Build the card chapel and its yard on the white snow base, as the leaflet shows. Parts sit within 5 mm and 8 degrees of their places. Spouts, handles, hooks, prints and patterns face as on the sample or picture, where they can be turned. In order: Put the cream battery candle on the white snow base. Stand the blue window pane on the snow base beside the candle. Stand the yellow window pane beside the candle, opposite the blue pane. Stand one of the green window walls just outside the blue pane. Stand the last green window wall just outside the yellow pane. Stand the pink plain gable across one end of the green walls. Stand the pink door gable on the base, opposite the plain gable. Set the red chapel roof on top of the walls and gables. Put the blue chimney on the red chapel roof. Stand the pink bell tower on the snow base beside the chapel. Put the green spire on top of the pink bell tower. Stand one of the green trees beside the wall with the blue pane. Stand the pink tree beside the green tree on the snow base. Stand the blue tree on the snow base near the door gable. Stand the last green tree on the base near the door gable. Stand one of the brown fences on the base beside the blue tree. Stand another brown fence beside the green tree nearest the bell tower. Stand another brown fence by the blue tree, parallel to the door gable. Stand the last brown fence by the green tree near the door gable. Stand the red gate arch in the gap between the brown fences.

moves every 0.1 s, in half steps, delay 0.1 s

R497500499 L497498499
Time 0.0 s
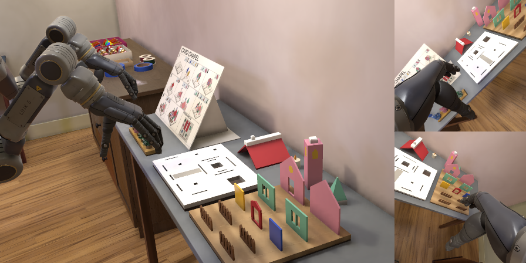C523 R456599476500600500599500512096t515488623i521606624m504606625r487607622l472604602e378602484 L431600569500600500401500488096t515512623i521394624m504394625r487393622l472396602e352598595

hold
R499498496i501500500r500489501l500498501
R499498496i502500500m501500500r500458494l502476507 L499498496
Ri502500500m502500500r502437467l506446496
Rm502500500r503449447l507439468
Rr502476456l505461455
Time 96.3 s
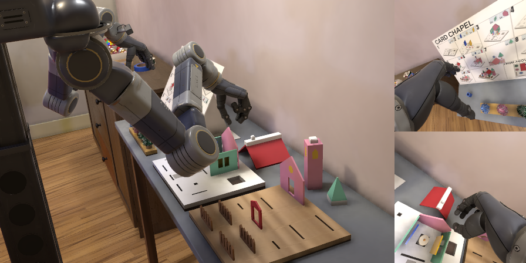C523 R518619555503600501594496534017t515531624i524562625m506562625r490541566l478539560e489605477 L439602651500600500431500428096t515512623i521394624m504394625r487393622l472396602e379608604

R556508414e477518436
R556508415499500503500e477514442
R556508415e476510447
R556508414e476508451
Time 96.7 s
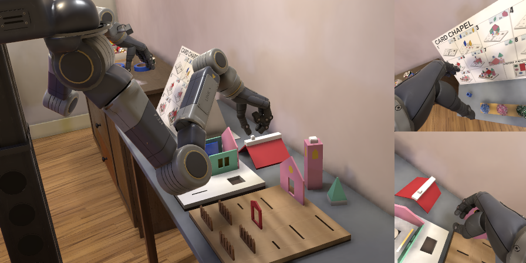C523 R531621536502600501594498535017t515531624i524562625m506562625r490540566l478539560e484609463 L439602651500600500431500428096t515512623i521394624m504394625r487393622l472396602e379608604

R556508414500498500500e477506455
R554508416501498502500
R550506422
R542506434
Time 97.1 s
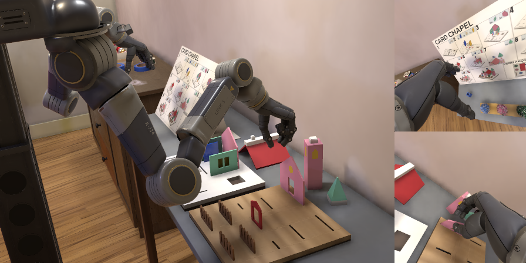C523 R543623518500600501593499536017t515531624i524562625m506562625r490540566l478539560e479610453 L439602651500600500431500428096t515512623i521394624m504394625r487393622l472396602e379608604

R530504453498500501500
R517502470
R507500485
hold
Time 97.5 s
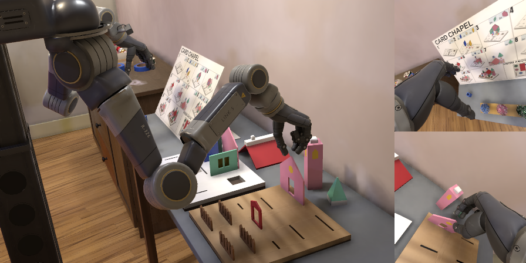C523 R549624509500600500593500536017t515531624i524562625m506562625r490540566l478539560e477610449 L439602651500600500431500428096t515512623i521394624m504394625r487393622l472396602e379608604

hold
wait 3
R498500501
hold
R498500501
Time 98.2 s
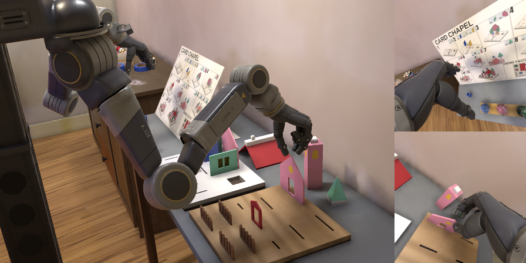C523 R549624509500600500593500536017t515531624i524562625m506562625r490540566l478539560e477610449 L439602651500600500431500428096t515512623i521394624m504394625r487393622l472396602e379608604

hold
hold
R499510498
R499522498
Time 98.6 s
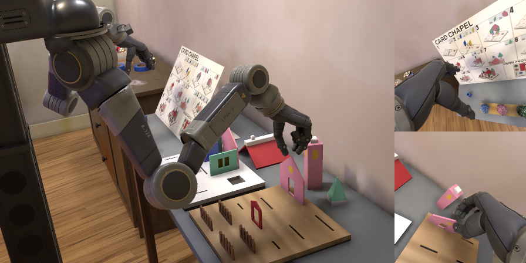C523 R549624509500600500593500536017t515531624i524562625m506562625r490540566l478539560e477610449 L439602651500600500431500428096t515512623i521394624m504394625r487393622l472396602e379608604

R499534498
R499540496e478510499
R497536499t501504499i499498499m500498499r500500499l501500499e480508499
R497526499502500499500t500502500i500498500m500498500r501500500l501500500
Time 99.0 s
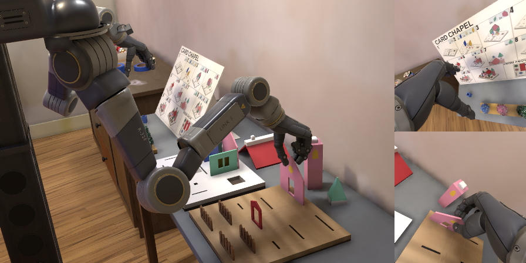C523 R549632509500600500593500536017t515531624i524562625m506562625r490540566l478539560e474612450 L439602651500600500431500428096t515512623i521394624m504394625r487393622l472396602e379608604

R499514498t500503499i499498499m500498499r500500499
R499504498t500505499i500498500m500498499r500500497l500500498
Rt500498500i500501500m500501500r499500500l500500501
Rt500501500i500499500m500499500l500500499
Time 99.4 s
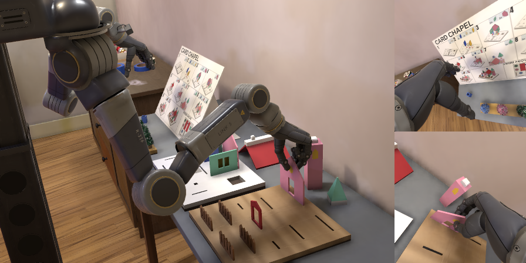C523 R549635509500600501593500536009t515536623i523560625m506560624r490540564l479539558e471613450 L439602651500600500431500428096t515512623i521394624m504394625r487393622l472396602e379608604

Rt500499501i500499501m500499501r500500502l500500501
Rt500502501i500497501m500496501
Rt500502501i500496501
Rt500504501i500494500m500495500
Rt500505500i500493499m500494499
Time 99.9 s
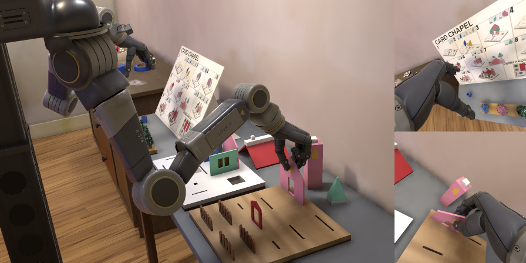C523 R549635509500600501593500536007t515535624i524558626m506557626r490540566l479539559e471613450 L439602651500600500431500428096t515512623i521394624m504394625r487393622l472396602e379608604

Rt500505500m500495500
Rt500503499i500498499m500500499
Rt501508497i499497499m500499499r500500499l500500499
Rt501509497m500498498r500500497l501500497
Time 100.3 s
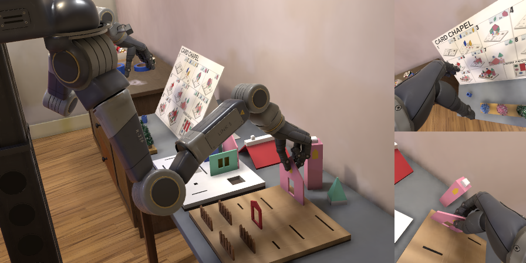C523 R549635509500600501593500536001t515537625i524553626m506554626r490540566l479539559e471613450 L439602651500600500431500428096t515512623i521394624m504394625r487393622l472396602e379608604

Ri499495498m500496498
Rr500500497
Rr500500497l500500498
Rl500500498
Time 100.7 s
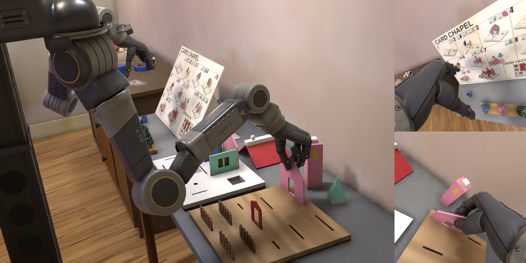C523 R549635509500600501593500536000t515539625i524553626m506554625r490540563l479539557e471613450 L439602651500600500431500428096t515512623i521394624m504394625r487393622l472396602e379608604

Rr500500497l500500498
hold
R499492498m500497499r500501498l500501498
R499484498
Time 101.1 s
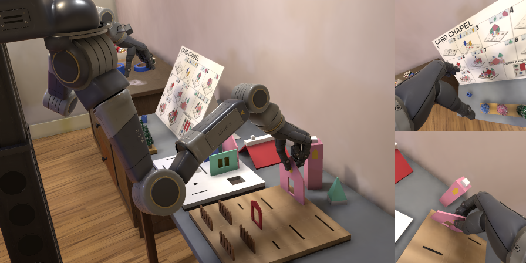C523 R549635509500600501593500536000t515538625i524553625m506554625r490540560l479539554e471613450 L439602651500600500431500428096t515512623i521394624m504394625r487393622l472396602e379608604

R499476498
R497470499r500501499l500501499
R497474499
R497482499
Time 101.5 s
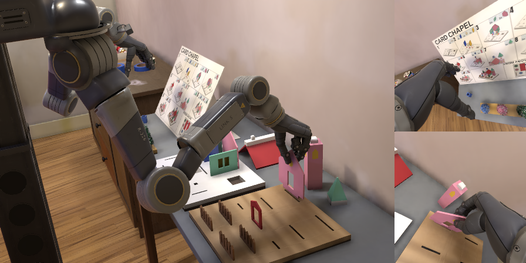C523 R549629509500600501593499536000t515538625i524553625m507554625r490541558l478541552e474612450 L439602651500600500431500428096t515512623i521394624m504394625r487393622l472396602e379608604

R499490498
hold
hold
hold
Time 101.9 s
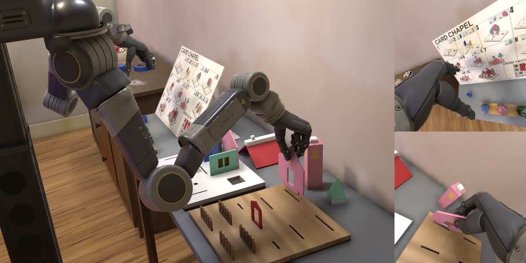C523 R549628509500600501593500536000t515538625i524553625m507554625r490541558l478541552e475611449 L439602651500600500431500428096t515512623i521394624m504394625r487393622l472396602e379608604

hold
hold
R499498496
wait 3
R495488498
R485478499
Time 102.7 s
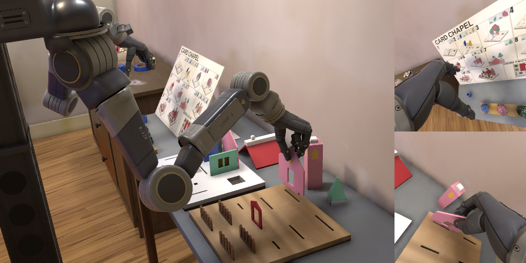C523 R549628509500600501593500536000t515538625i524553625m507554625r490541558l478541552e475611449 L439602651500600500431500428096t515512623i521394624m504394625r487393622l472396602e379608604

R456480503
R426488506e461520504
R403494508e441528509
R393496509
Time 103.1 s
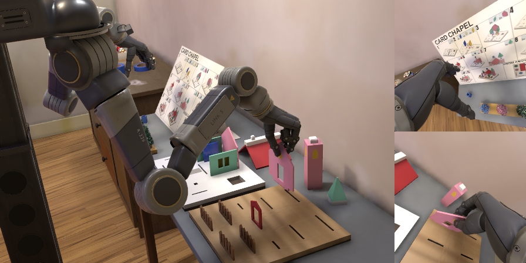C523 R540624510500600501593499536000t515538625i524553625m507554625r490541558l478541552e471613450 L440602651500600500431500428096t515512623i521394624m504394625r487393622l472396602e379608604

R391498516498500501500
R394500524498502501500t502509497m499496498r499501499
R399500537
R402498547
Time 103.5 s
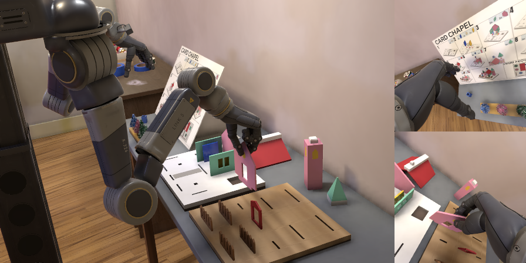C523 R517623514501600501594499535000t515539625i524553625m506554625r490542558l478541552e453620457 L439602651500600500431500428096t515512623i521394624m504394625r487393622l472396602e379608604

R407498553498500501500
R413498559e523498500
R427500563498502501500e588490491
R442500564e610484511
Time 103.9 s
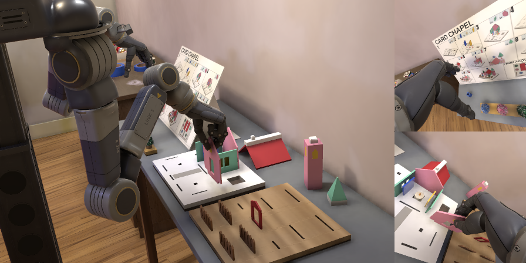C523 R497623526501600500594499535000t516539624i524553625m506554625r490542557l478541552e446622462 L439602651500600500431500428096t515512623i521394624m504394625r487393622l472396602e379608604

R460498570500502500500e609478543
R477498583e601470567
R492500588500500500500
R502512576
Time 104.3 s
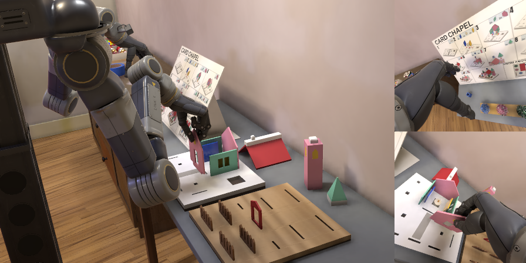C523 R488623542502600499594499533000t516539624i524553625m506554625r490542557l478541552e470617470 L440602651500600500431500428096t515512623i521394624m504394625r487393622l472396602e379608604

R506522551502500499500
R506526521
R501522502
R499512496
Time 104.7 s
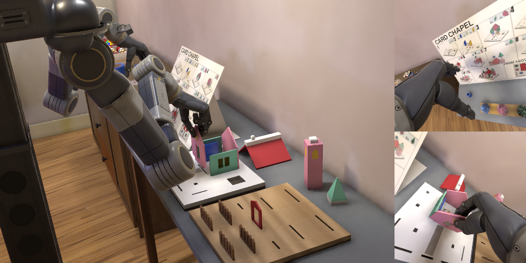C523 R489627554502600498595499533000t516539624i524553625m506554625r490542557l478541552e475614478 L439602651500600500431500428096t515512623i521394624m504394625r487393622l472396602e379608604

hold
hold
R502502499
R504504501502498499500
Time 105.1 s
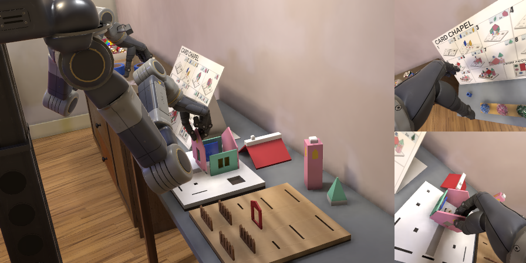C523 R489629554502600499595498533000t516539624i524553625m506554625r490542557l478541552e474615477 L439602651500600500431500428096t515512623i521394624m504394625r487393622l472396602e379608604

R506504500502496499500
R506504498502496499500
R504502499
hold
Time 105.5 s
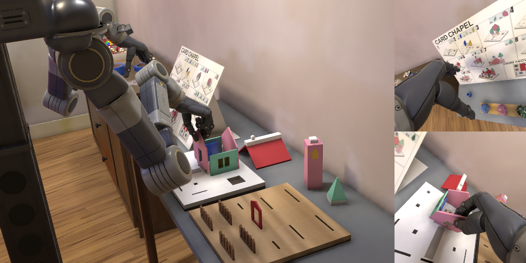C523 R491630555502600500594498535000t516539624i524553625m506554625r490542557l478541552e473615476 L439602651500600500431500428096t515512623i521394624m504394625r487393622l472396602e379608604

hold
hold
R499500496
R499502496
hold
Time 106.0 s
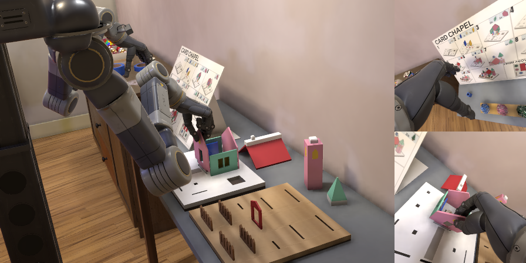C523 R491630555502600500594498535000t516539624i524553625m506554625r490542557l478541552e473615476 L439602651500600500431500428096t515512623i521394624m504394625r487393622l472396602e379608604

R499502498501500502500
R499502498
R499502498
R499502496
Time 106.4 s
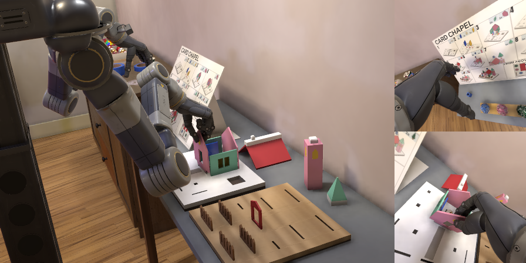C523 R491631555502600500594498535000t516539624i524553625m506554625r490542557l478541552e473615475 L439602651500600500431500428096t515512623i521394624m504394625r487393622l472396602e379608604

R499502496
R499502498
R499504498
R499506498
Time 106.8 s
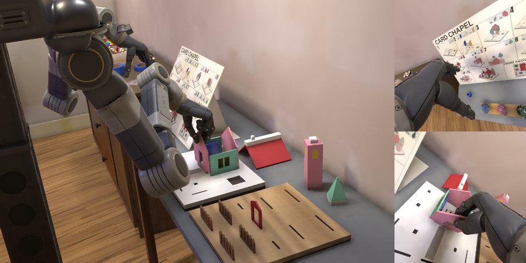C523 R491631555502600500594498535000t516539624i524553625m506554625r490542557l478541552e472616475 L439602651500600500431500428096t515512623i521394624m504394625r487393622l472396602e379608604

R499506496
hold
R497502499
Rt500508497m500496498
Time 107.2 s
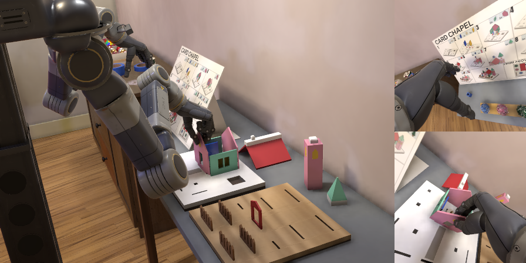C523 R491632555502600500594498535000t516539624i524553625m506554625r490542557l478541552e472616474 L439602651500600500431500428096t515512623i521394624m504394625r487393622l472396602e379608604

R499502498
Rt501509497
R499504496t501510497
R499508496r500501499l500501499
R499510498i498495498
